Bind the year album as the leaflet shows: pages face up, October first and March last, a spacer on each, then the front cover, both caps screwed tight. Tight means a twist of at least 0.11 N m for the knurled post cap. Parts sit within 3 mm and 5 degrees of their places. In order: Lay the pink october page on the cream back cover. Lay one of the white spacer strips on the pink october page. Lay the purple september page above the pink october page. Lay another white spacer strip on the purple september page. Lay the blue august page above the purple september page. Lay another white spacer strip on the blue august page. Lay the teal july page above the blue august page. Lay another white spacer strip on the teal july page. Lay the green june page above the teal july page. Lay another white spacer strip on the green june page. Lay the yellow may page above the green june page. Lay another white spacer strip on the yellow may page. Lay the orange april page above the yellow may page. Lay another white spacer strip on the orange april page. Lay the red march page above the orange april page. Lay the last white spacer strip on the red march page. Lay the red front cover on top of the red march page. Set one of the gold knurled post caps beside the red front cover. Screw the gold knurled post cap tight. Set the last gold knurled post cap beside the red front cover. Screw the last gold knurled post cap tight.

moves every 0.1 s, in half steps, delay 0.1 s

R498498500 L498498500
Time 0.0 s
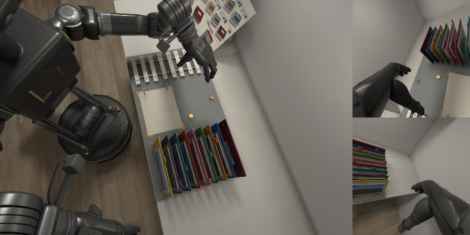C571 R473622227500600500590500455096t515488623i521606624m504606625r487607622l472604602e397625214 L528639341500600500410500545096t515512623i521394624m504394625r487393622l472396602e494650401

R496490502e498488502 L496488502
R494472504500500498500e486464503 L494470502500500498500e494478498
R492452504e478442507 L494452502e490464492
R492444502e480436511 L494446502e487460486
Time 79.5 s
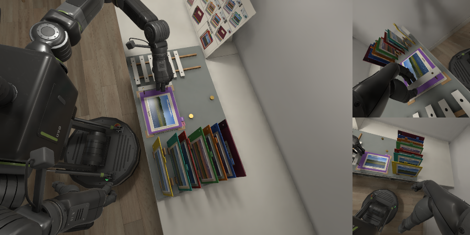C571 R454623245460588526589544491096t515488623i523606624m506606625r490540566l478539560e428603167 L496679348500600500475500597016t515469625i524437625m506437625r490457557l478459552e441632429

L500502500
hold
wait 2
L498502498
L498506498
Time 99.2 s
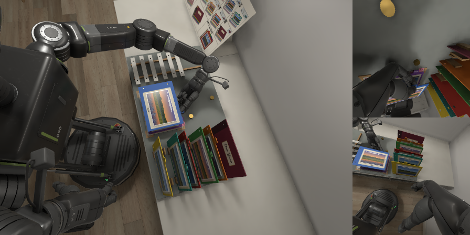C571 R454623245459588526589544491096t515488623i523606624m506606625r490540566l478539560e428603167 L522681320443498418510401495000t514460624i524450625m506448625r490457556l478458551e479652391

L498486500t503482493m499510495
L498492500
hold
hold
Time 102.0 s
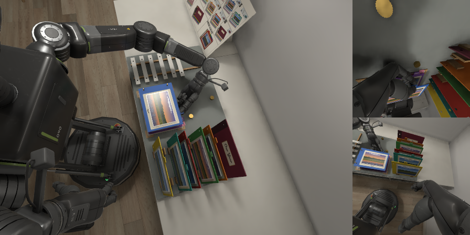C571 R454623245459588526589544491096t515488623i523606624m506606625r490540566l478539560e428603167 L522683320443496418511401498000t514460624i524450625m505448625r490457556l478458551e479654390

L498496502492500498500
L498494502490500498500
L498492502488500496500
L498492502486500497500
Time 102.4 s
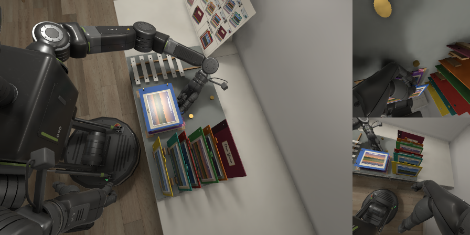C571 R454623245459588526589544491096t515488623i523606624m506606625r490540566l478539560e428603167 L522683320443491419510401504000t514460624i524450625m505448625r490457556l478458551e478655390

L498492502484500497500
L498492502484500499500
L498492502488500498500
L498494502490500498500
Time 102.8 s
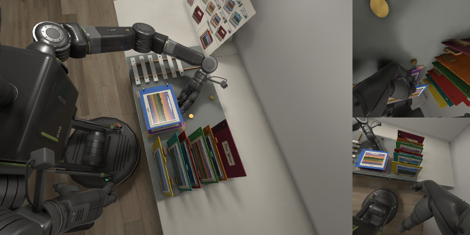C571 R454623245459588526589544491096t515488623i523606624m506606625r490540566l478539560e428603167 L522681320442484420508401514000t514460624i524450625m505448625r490457556l478458551e477657390

L498494502492500498500
L498496502494500498500
hold
hold
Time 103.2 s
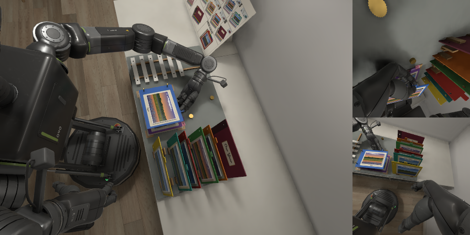C571 R454623245459588526589544491096t515488623i523606624m506606625r490540566l478539560e428603167 L522681321442481421507402519000t514460624i524450625m505448625r490457556l478458551e477658391

hold
Lt502491497i499504498m500506497
L498500500t500499500i500501500m500501500
Lt500501500i500499500m500499500
Lt500501500i500498500m500498500
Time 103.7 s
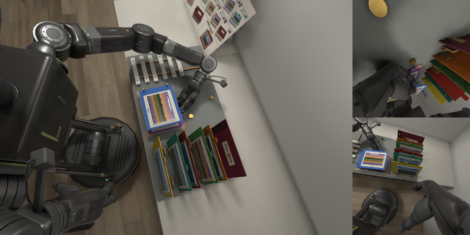C571 R454623245459588526589544491096t515488623i523606624m506606625r490540566l478539560e428603167 L522681321442481421507402518000t514463625i524449625m506447626r490457556l478458551e477658390

L498498500504500498500t500501500i500497500m500498500
L498498500508500498500t500502500i500497500m500497500e502486506
L498498500516498495500t501505500i500492500m500494500r500502503l500501503
L498498498524498495500t501503499m500494499r500503504
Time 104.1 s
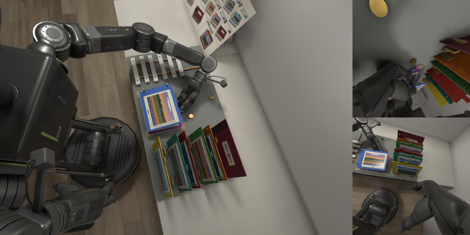C571 R454623245459588526589544491096t515488623i523606624m506606625r490540566l478539560e428603167 L522681321442486419505401513007t514465625i524444625m506442625r490458557l478459551e477656392

L498500498532498493500m500495499r500502506l501502506
L498500498538498491500m501497500l500501503
L498502498540498488500t500501500l500500503
L498500496538500487500r500500502l500500502
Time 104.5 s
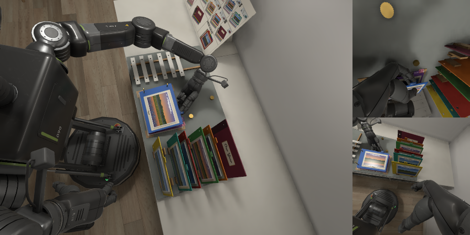C571 R454623245459588526589544491096t515488623i523606624m506606625r490540566l478539560e428603167 L522683320443510418499401488014t515467624i524439625m507436625r490460563l478460557e478651393

L496502494535500485500m500502500r500500502
L496502494535498483500t500500501r500500502l501500502
L494502494535498481500m500503500r500500502
L494502496533500479500l500500501
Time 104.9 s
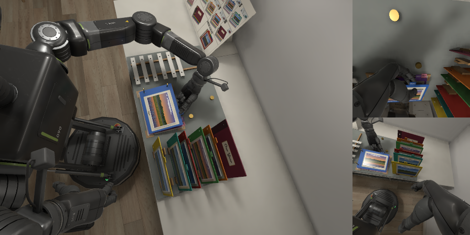C571 R454623245459588526589544491096t515488623i523606624m506606625r490540566l478539560e428603167 L521685319447537424488408464014t515468625i524439625m507438625r490460565l479460559e480645394

L496502496531500479500
L498504496527500481500
L500500496523500483500
L502500498519500485500e508480494
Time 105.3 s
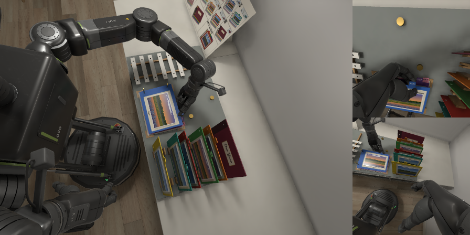C571 R454623245459588526589544491096t515488623i523606624m506606625r490540566l478539560e428603167 L521686319453558433476419446013t515467625i524439625m507439625r490460566l478461559e481642393

L506498502514500489500
L508498502510500494500
L510498504510500496500
L508496504508502494500
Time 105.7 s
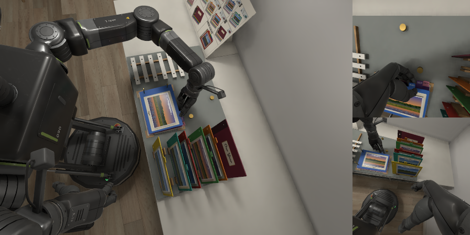C571 R454623245459588526589544491096t515488623i523606624m506606625r490540566l478539560e428603167 L523687319457566439471426440013t515467625i524439625m507439625r490460566l478461559e482639391

L508494512508504492500
L505492520510506490500
L499488538512510488500
L494484554511514484500
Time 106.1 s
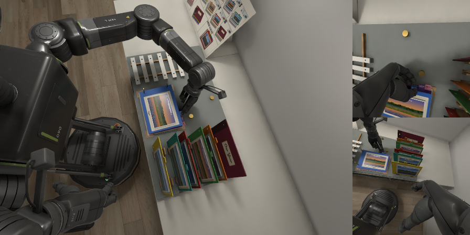C571 R454623245459588526589544491096t515488623i523606624m506606625r490540566l478539560e428603167 L525686323459573445464432436013t515467625i524439625m507439625r490460566l478461559e482637393

L491480572513520479500
L489478582515526477500
L485476589515528477500
L485476591515528475500e448476564
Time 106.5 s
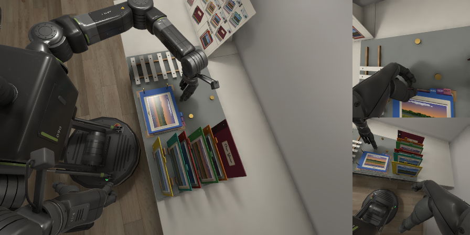C571 R454623245459588526589544491096t515488623i523606624m506606625r490540566l478539560e428603167 L523682340463584459444445438013t515467625i524439625m507439625r490460566l478461559e475633404

L485476591515526475500e442476564
L483476589515526475500
L483478589515528475500
L485480589515528475500
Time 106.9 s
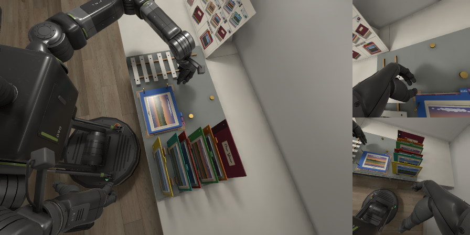C571 R454623245459588526589544491096t515488623i523606624m506606625r490540566l478539560e428603167 L521678358473593475424463446013t515467625i524439625m507439625r490460566l478461559e462630417

L487486589517528475500
L487496585515526475500
L489508580515528475500
L491516576515526477500
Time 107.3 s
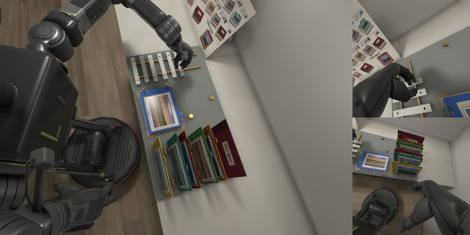C571 R454623245459588526589544491096t515488623i523606624m506606625r490540566l478539560e428603167 L519678377486598489410483459013t515467625i524439625m507439625r490460566l478461559e446629427

L493520568515524479500
L496518556511520482500
L498514540507516486500
L497510526506510490500
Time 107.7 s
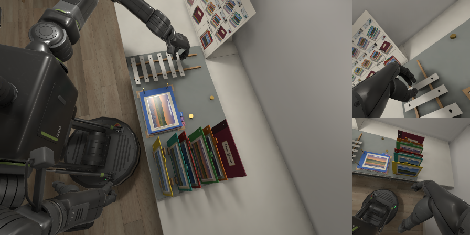C571 R454623245460588526589544491096t515488623i523606624m506606625r490540566l478539560e428603167 L519682389498600499404498472013t515467625i524439625m507439625r490460566l478461559e433629431

L498504512
hold
L500498498500500500500
L500498498
hold
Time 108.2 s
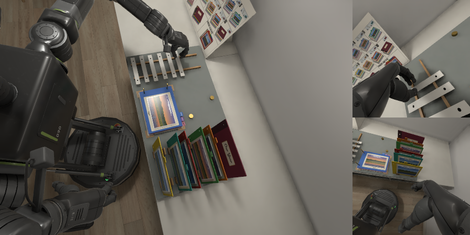C571 R454623245460588526589544491096t515488623i523606624m506606625r490540566l478539560e428603167 L519682391500600500403500474013t515467625i524439625m507439625r490460566l478461559e431629432

L500500500t500505500i500495500m500495500
L500504498t500506500i500494500m500493500
L500510498
L500516498
L500520500
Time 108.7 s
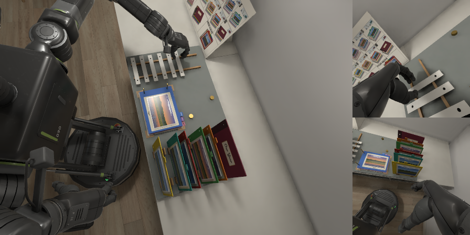C571 R454623245460588526589544491096t515488623i523606624m506606625r490540566l478539560e428603167 L519685391500600500403500474025t515473625i524433625m507433625r490460566l478461559e431629432

L500522500
L498522500
L498520500
L500514500
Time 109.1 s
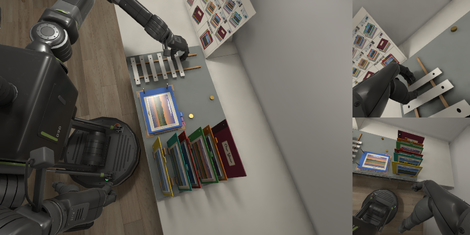C571 R454623245460588526589544491096t515488623i523606624m506606625r490540566l478539560e428603167 L518689391500600500403500474025t515473625i524433625m507433625r490460566l478461559e431630432

L500508498
L500504500
hold
hold
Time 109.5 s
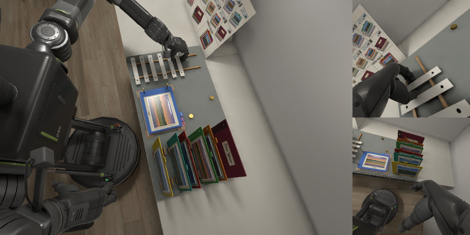C571 R454623245460588526589544491096t515488623i523606624m506606625r490540566l478539560e428603167 L519691391500600500403500474025t515473625i524433625m507433625r490460566l478461559e432630432

hold
Lt500493500i500505500m500505500
hold
Lt500494500i500505500m500505500
Lt500498499i500501500m500501500
Lt501493498i499503499m499503499r500500499l501500499
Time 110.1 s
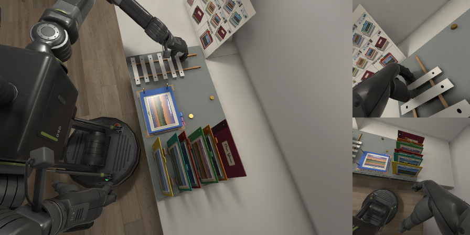C571 R454623245460588526589544491096t515488623i523606624m506606625r490540566l478539560e428603167 L519691391500600500403500474018t515469625i524437626m507436626r490460566l478461559e432630432

Lt501490497i499504499m499504498r500500497l501500497
hold
Lm500504498r500500497l500500497
L500496498i499505499r500500497
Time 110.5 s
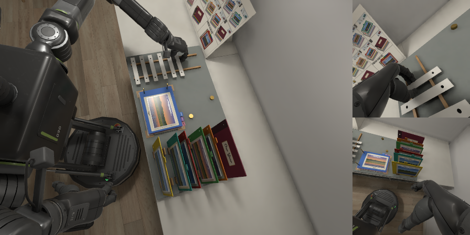C571 R454623245460588526589544491096t515488623i523606624m506606625r490540566l478539560e428603167 L519691391500600500403500474016t515468625i524437626m506437625r490460563l479461557e432630432

L500492498r500500497l500499498
L498484494500504500500
L494476490500510500500r500499497l500499498
L491468482500518500500
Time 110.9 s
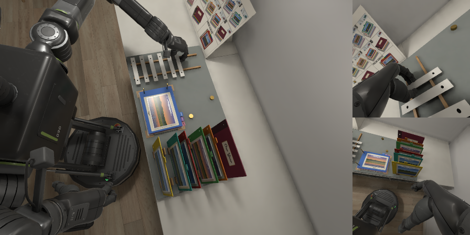C571 R454623245460588526589544491096t515488623i523606624m506606625r490540566l478539560e428603167 L518689390500600500403500476016t515468625i524437626m506437625r490460560l479460554e431630432

L487464474500524500500
L485460469500532500500r499499499l500499498
L481462465500536500500
L481462463500538500500
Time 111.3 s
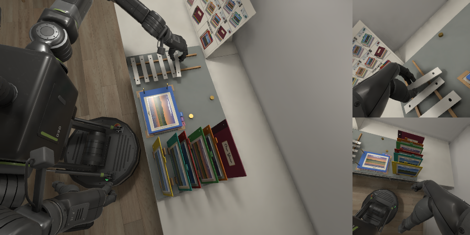C571 R454623245460588526589544491096t515488623i523606624m506606625r490540566l478539560e428603167 L516682385500600501400500494016t515468625i524437626m506437625r490459558l478459552e428628433

L480464461500540500500t500491498r500499499
L481468463500540500500
L481472463498540500500
L481478463498540500500
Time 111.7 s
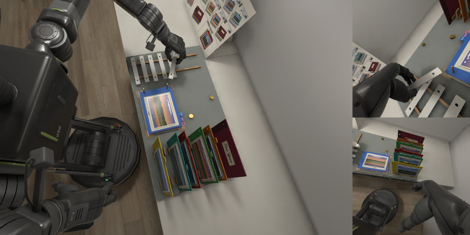C571 R454623245460588526589544491096t515488623i523606624m506606625r490540566l478539560e428603167 L512675378501600501403501522016t514468625i524437626m506437625r490458557l478458551e426627433

L482484461500538500500
L482492461500538502500
L480496461500540502500
L481496463500540500500
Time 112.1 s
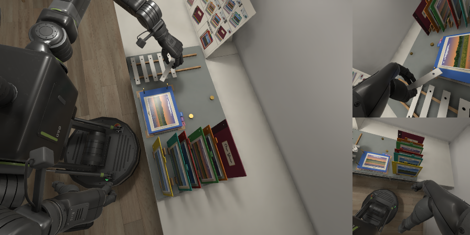C571 R454623245460588526589544491096t515488623i523606624m506606625r490540566l478539560e428603167 L508673370500600500412500548016t514468625i524437626m506437625r490458557l478458551e428627433

L481496463500540500500
L480498461498540500500
L480500461498540500500
L481500463500538500500e520496497
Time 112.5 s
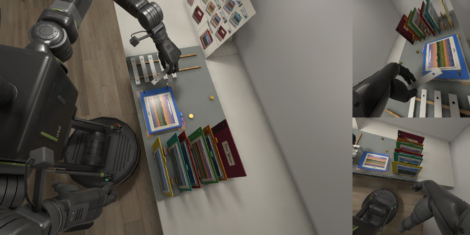C571 R454623245460588526589544491096t515488623i523606624m506606625r490540566l478539560e428603167 L504672362501600500429500571016t514468625i524437626m506437625r490458557l478458551e430628432

L481504463500538502500
L481506463500540500500
L481510463500540502500
L483510465500536500500
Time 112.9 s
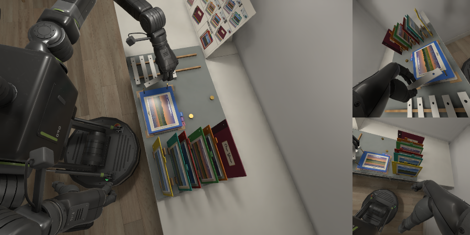C571 R454623245460588526589544491096t515488623i523606624m506606625r490540566l478539560e428603167 L500674355501600500452500588016t514468625i524437626m506437625r490458557l478458551e436628431

L485510467500532500500
L485508475498526500500
L489504482498518500500
L494502490500510502500
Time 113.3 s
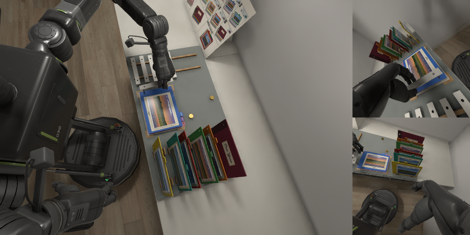C571 R454623245460588526589544491096t515488623i523606624m506606625r490540566l478539560e428603167 L497676349500600500471501596016t514468625i524437626m506437625r490458557l478458551e440629429

hold
hold
hold
hold
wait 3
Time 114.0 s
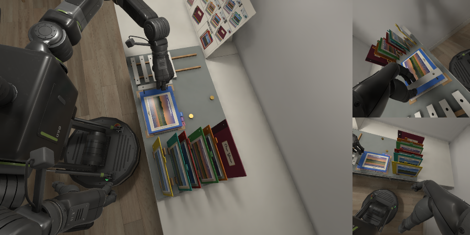C571 R454623245460588526589544491096t515488623i523606624m506606625r490540566l478539560e428603167 L496676348500600500474500597016t514468625i524437626m506437625r490458557l478458551e441629429

L500500500498500502500
hold
L500502500498500502500
L500502500498498502500
Li499505498m500503500
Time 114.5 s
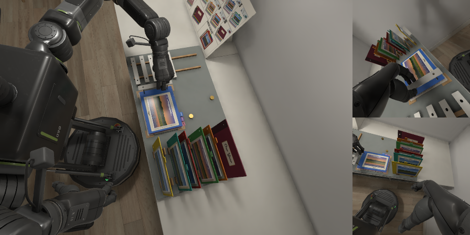C571 R454623245460588526589544491096t515488623i523606624m506606625r490540566l478539560e428603167 L496676348498600499474501597016t514468625i524437626m506437625r490458557l478458551e441629429

L502500500498498502500
L502500498498500504500
L500500498
hold
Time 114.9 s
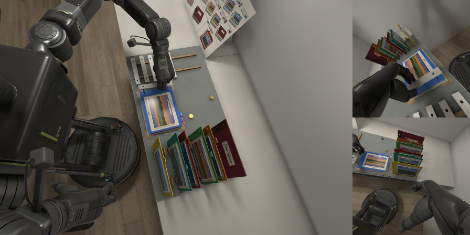C571 R454623245460588526589544491096t515488623i523606624m506606625r490540566l478539560e428603167 L497677348496600497473502596016t514468625i523437625m506436626r490458557l478458551e441630429

L500500500500498500500
hold
hold
hold
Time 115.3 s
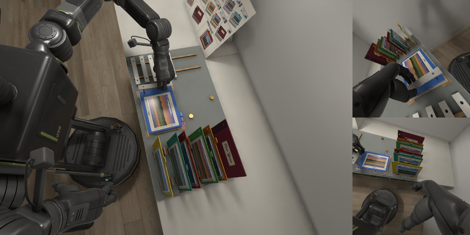C571 R454623245460588526589544491096t515488623i523606624m506606625r490540566l478539560e428603167 L497677348496600497472502596016t514468625i523437625m506436626r490458557l478458551e441630429

hold
Lt502491498m500504498
L498498500
L498498500500500498500
hold
L498498500500498496500
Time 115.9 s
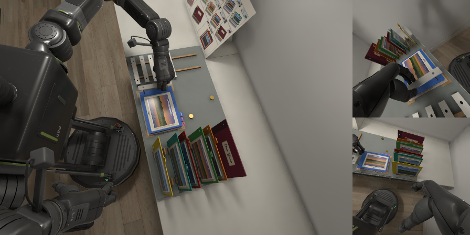C571 R454623245460588526589544491096t515488623i523606624m506606625r490540566l478539560e428603167 L497677348496600497472502596016t514468625i523437625m507437626r490458557l478458551e441630429

L498498500500498496500
L498498500500500496500
L500498500500500496500
L500498500502498496500
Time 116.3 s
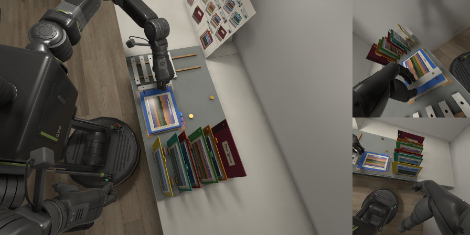C571 R454623245460588526589544491096t515488623i523606624m506606625r490540566l478539560e428603167 L496677348499600497472503596016t514468625i523437625m507437626r490458557l478458551e440629429

L500500498502498496500
L498498498
L498498500500500496500
hold
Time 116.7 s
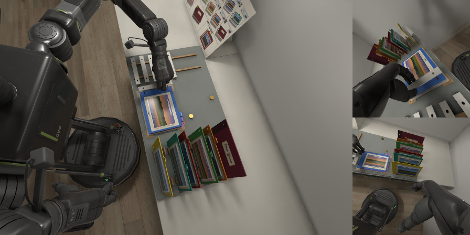C571 R454623245460588526589544491096t515488623i523606624m506606625r490540566l478539560e428603167 L496677348501600498471503596016t514468625i523437625m507437626r490458557l478458551e439629430

L498500500500498496500
hold
hold
L500498498500500498500
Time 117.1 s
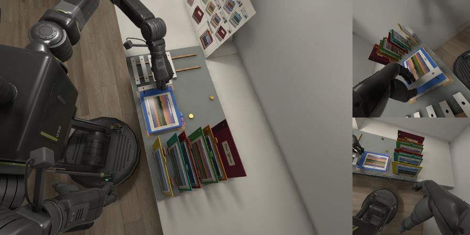C571 R454623245460588526589544491096t515488623i523606624m506606625r490540566l478539560e428603167 L496677348504600498470503595016t514468625i523437625m507437626r490458557l478458551e438629430

hold
hold
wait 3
L500498500502502502500
hold
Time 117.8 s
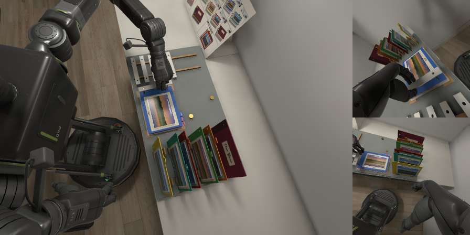C571 R454623245460588526589544491096t515488623i523606624m506606625r490540566l478539560e428603167 L496677348504600498470504595016t514468625i523437625m507437626r490458557l478458551e438629430

L500498500500502502500
L500498500500502502500
L500500500500502504500
hold
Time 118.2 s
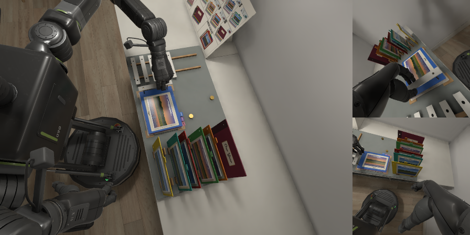C571 R454623245460588526589544491096t515488623i523606624m506606625r490540566l478539560e428603167 L496677348503600498472502596016t514468625i523437625m507437626r490458557l478458551e439629429

L500498498500500502500
L500498498502502502500
hold
hold
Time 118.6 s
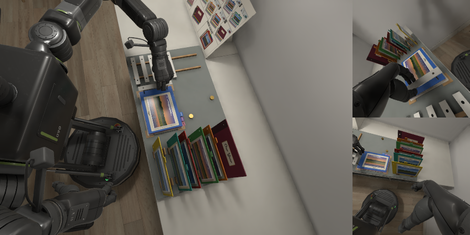C571 R454623245460588526589544491096t515488623i523606624m506606625r490540566l478539560e428603167 L497677348501600499473501596016t514468625i523437625m507437626r490458557l478458551e440629429

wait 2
L500500500
L500502500
hold
L498504500
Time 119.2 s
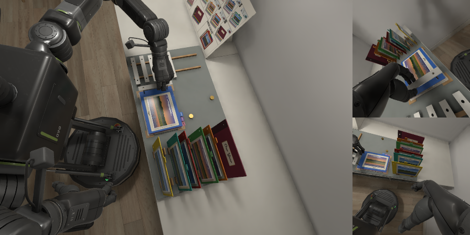C571 R454623245460588526589544491096t515488623i523606624m506606625r490540566l478539560e428603167 L497678348501600499473501596016t514468625i523437625m507437626r490458557l478458551e440630429

L498506500
L500506500
L500504500
hold
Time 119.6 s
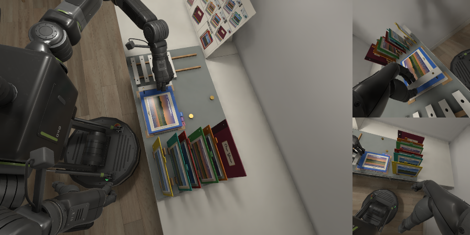C571 R454623245460588526589544491096t515488623i523606624m506606625r490540566l478539560e428603167 L497679348501600499473501596016t514468625i523437625m507437626r490458557l478458551e440630429

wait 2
L500502498
L500506498
L500512500
L498516500
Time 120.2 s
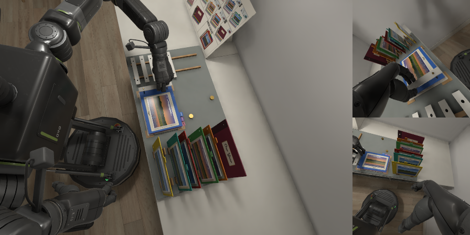C571 R454623245460588526589544491096t515488623i523606624m506606625r490540566l478539560e428603167 L497680348501600499473501596016t514468625i523437625m507437626r490458557l478458551e440630429

L498520500t500491497i500504499
L498522498
L500522498
L500520500
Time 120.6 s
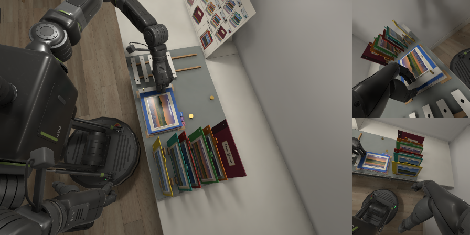C571 R454623245460588526589544491096t515488623i523606624m506606625r490540566l478539560e428603167 L496685348501600499473501596016t514468624i524437625m507437626r490458557l478458551e440631429

L500514500
L500508500
hold
hold
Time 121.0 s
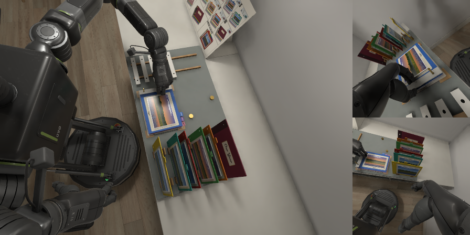C571 R454623245460588526589544491096t515488623i523606624m506606625r490540566l478539560e428603167 L497687348501600499473501596016t514468624i524437625m507437626r490458557l478458551e440632429

hold
Lt501496499i500502499m500502499
L500500500t500501500i500501500m500501500
Li500499500m500499500
L500498500t500501500i500498500m500498500
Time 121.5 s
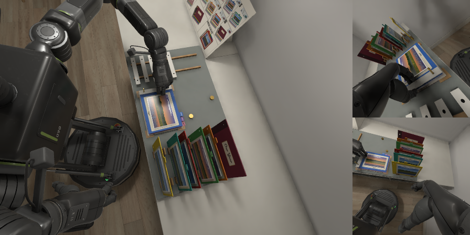C571 R454623245460588526589544491096t515488623i523606624m506606625r490540566l478539560e428603167 L497688348501600499473501596019t514470625i524437626m507436626r490458557l478458551e440632429

L498486498t500502500i500497500m500497500
L500472498500498500500t500503500i500497500m500497500
L502456494498496502500t500504500r500501502l500501501
L504444488496492502500t501502500r500501504l500500503
